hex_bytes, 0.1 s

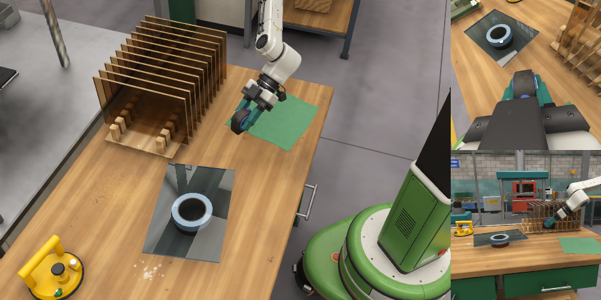R 45 977 977, -57 65 -51, -67 0 75, 36. Camera 1105, 0 75 66, 100 0 0

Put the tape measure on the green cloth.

71286F76081080E80CFFF
